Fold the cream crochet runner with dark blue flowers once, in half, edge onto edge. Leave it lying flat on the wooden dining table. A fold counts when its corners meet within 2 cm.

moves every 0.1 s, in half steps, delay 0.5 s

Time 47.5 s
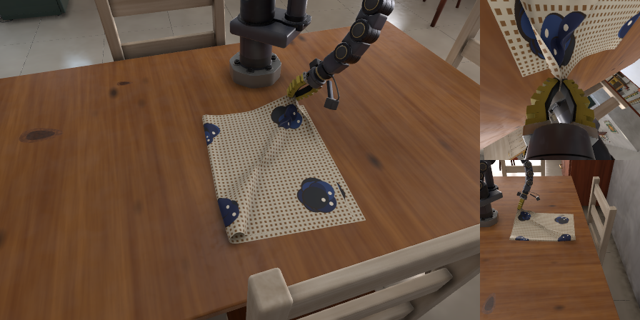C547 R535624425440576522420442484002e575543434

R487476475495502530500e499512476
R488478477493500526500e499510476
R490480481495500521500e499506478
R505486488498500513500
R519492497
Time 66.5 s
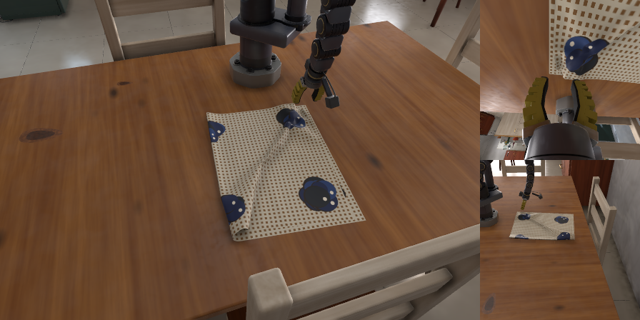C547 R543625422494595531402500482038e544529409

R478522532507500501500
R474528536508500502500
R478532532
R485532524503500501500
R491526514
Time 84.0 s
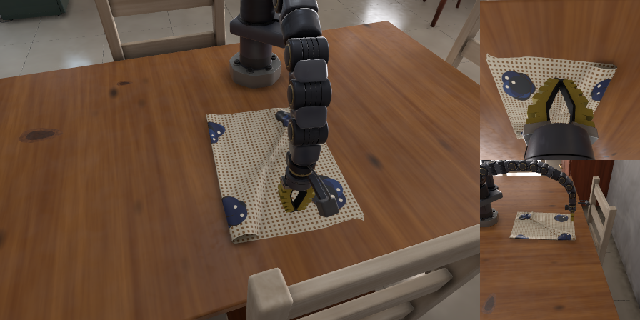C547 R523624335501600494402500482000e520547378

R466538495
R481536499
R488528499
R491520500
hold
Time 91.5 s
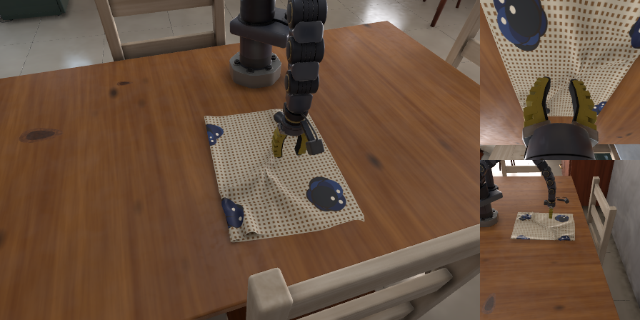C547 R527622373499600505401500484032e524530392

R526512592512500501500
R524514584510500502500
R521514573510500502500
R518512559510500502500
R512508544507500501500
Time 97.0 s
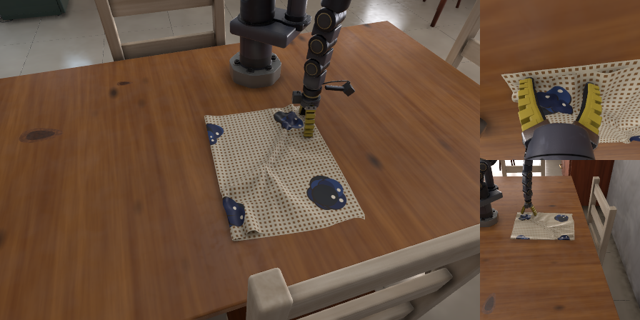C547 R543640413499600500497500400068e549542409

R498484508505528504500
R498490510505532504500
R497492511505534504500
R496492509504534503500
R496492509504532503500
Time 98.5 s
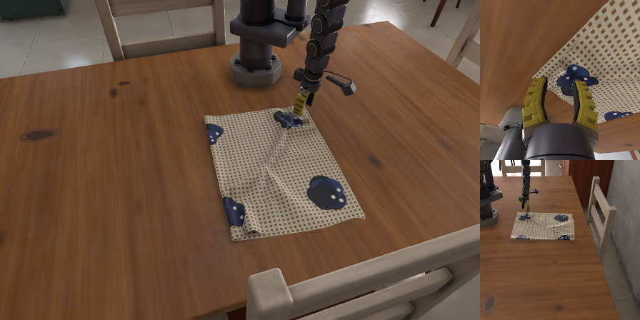C547 R541630419494599509434503425040e546531412

R496496509505532504500
R498496508505532504500
R498498508504530503500
R496498509504526503500
R498498508504522503500
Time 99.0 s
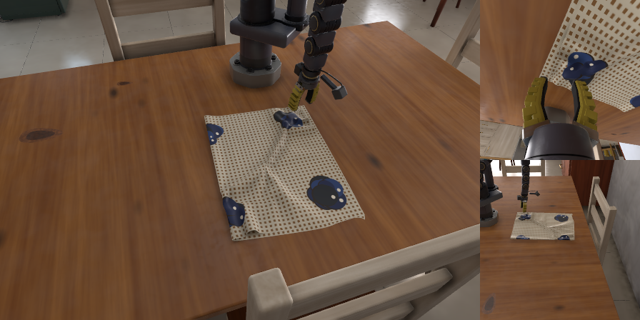C547 R540628422495599515412503453040e543530412

R498498505502516504500
R499498503501510502500
hold
hold
R498502501500492500500
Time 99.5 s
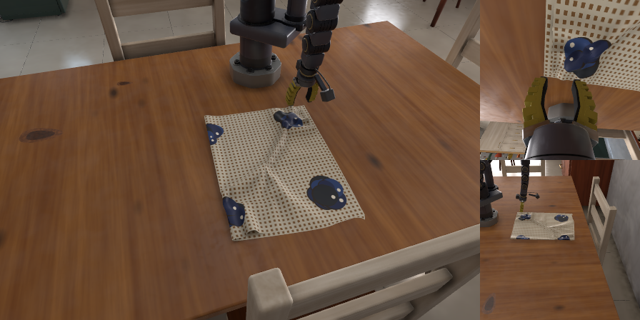C547 R539628425496598520402501478040e541530412

R497504504500482500500
R496506505499474498500
R496506505497470499500
R496506505497466499500
R496508505497464499500
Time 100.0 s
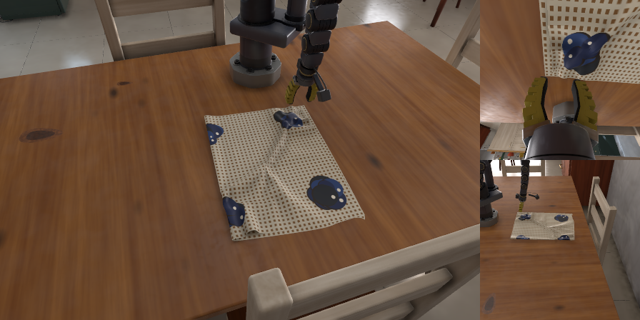C547 R539627425496598520402500482040e541530412

R494508506497464499500
R493508508497464499500
R495510507498466501500
R496512505498468501500
R496522505499474498500
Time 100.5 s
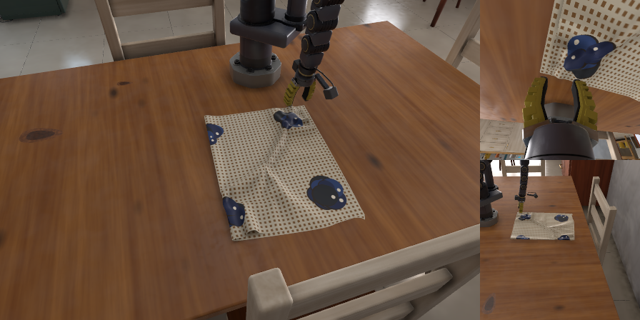C547 R538629426491598517412500453040e545532413

R496530505499482498500
R497530504
R498526501
R500516500
hold
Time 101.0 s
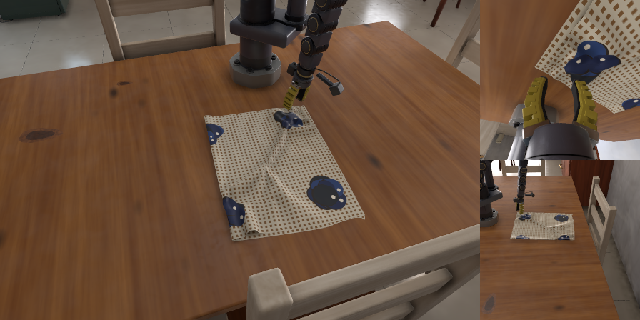C547 R536632428487598512429500429040e549534415

hold
hold
hold
R501502502500500500503
R502502504500500500506
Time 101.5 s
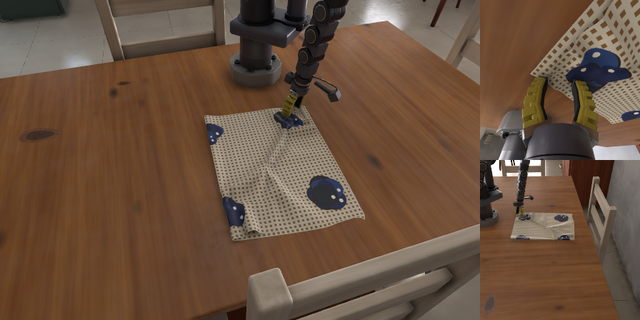C547 R536638428487599511433500426040e551542413

R503504505
R503502505
R503502505
R503504505503500501505
R503504505
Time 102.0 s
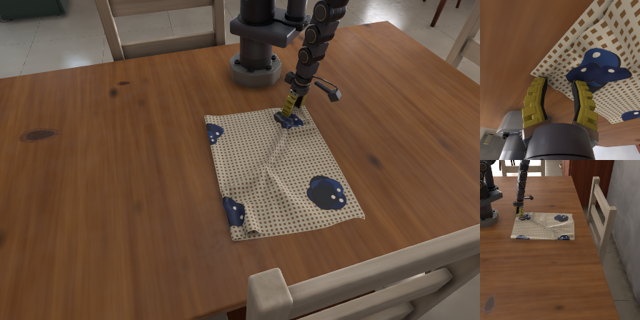C547 R536638428487599511433499426046e551542413

R503502505500500500500
R502502504
hold
hold
hold
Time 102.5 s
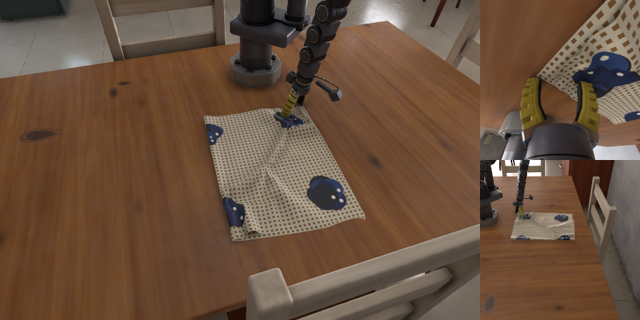C547 R537639429487598511433499425055e553543414

hold
hold
hold
hold
hold
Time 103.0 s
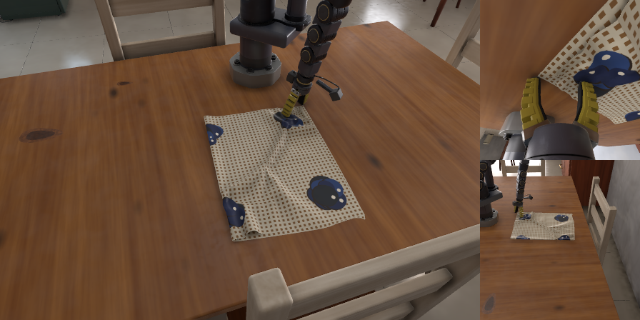C547 R537639430487599511433499425055e553543415

hold
hold
hold
hold
hold
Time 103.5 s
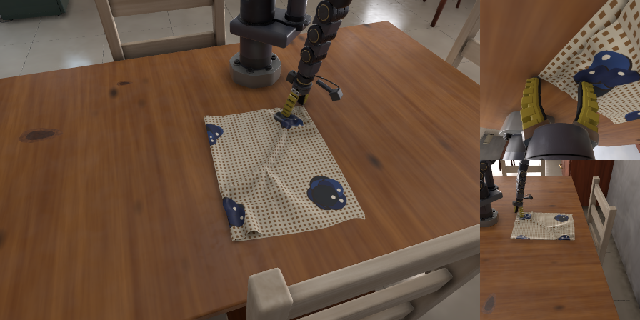C547 R537639430487599511433499425055e553543415

hold
hold
hold
hold
hold
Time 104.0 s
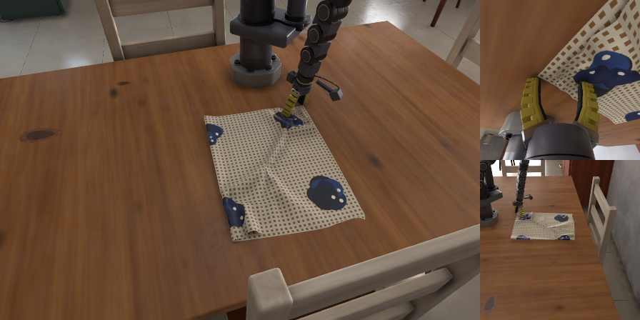C547 R537639430487599511433499425055e553543415

hold
R501484497
R503466494502500499533
R507448483
R511436469
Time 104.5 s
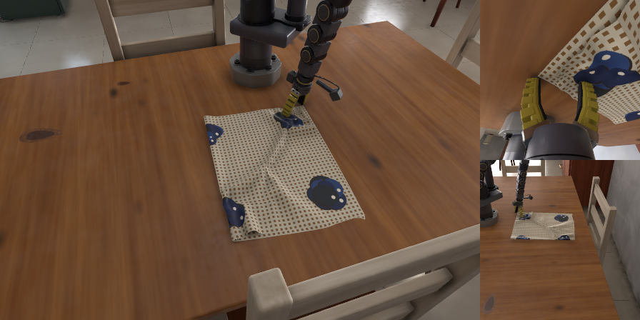C547 R537639430487599511433499425055e553543415

R515434451499500498500
R518438432
R521444416496500497500
R520450415e488462486
R522454414497500499500
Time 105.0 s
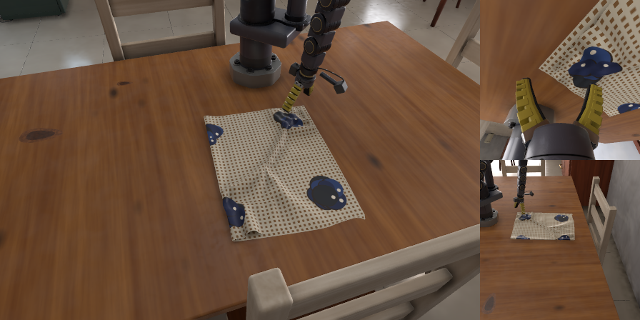C547 R539628426487599511433500425088e550530417

R522456414496500497500
R519458413498500496500
R518460415498500496500
R518466427
R516472440497500499500
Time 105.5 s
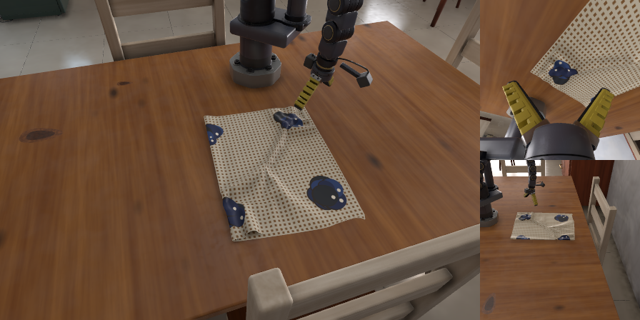C547 R544614407489599510433500425088e545519415

R511482456497500499500
R506490472
R502494487
R501498497
hold
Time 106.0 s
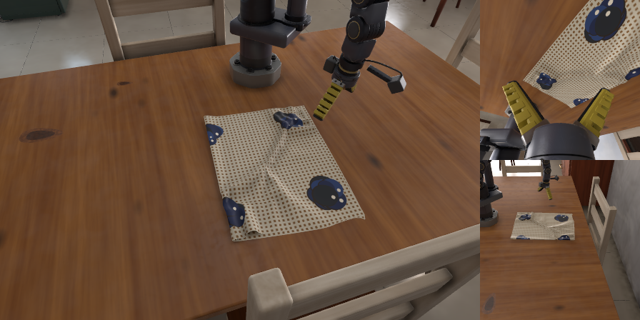C547 R550603383492599508434500425088e543514407

R500500500
hold
hold
hold
hold
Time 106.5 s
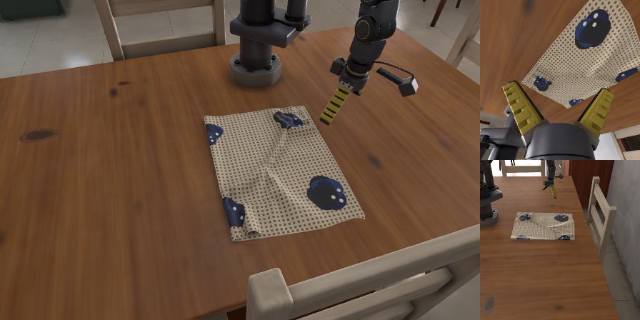C547 R551601379492599507434500425088e543515405

hold
hold
hold
hold
hold
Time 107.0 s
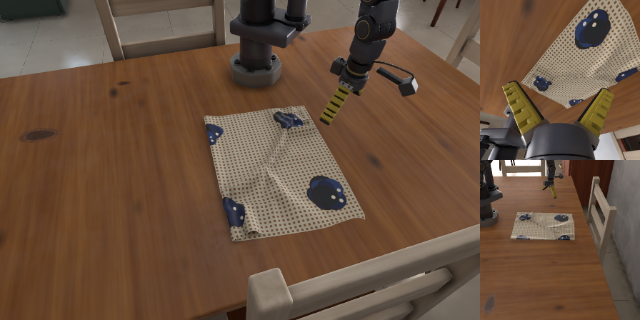C547 R551601379492599507434500425088e543515405

hold
hold
hold
hold
hold
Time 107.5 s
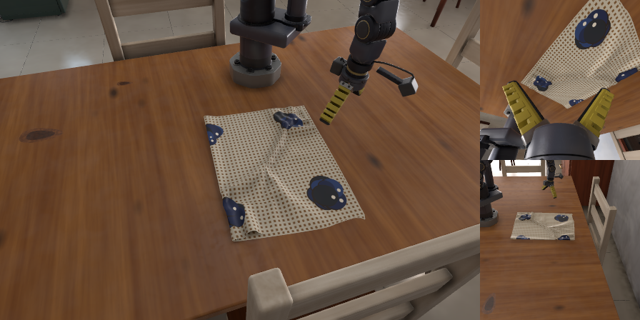C547 R551601380492599507434500425088e543515405

hold
hold
hold
hold
hold
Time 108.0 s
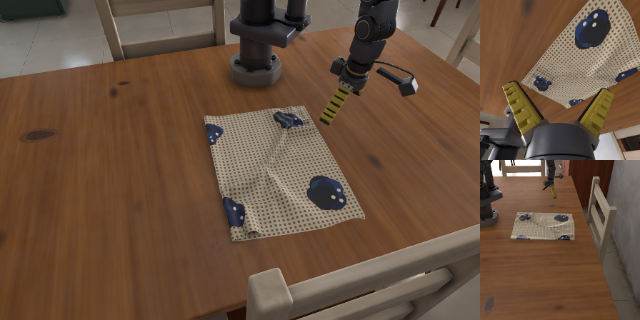C547 R551601380492599507434500425088e543515405

done
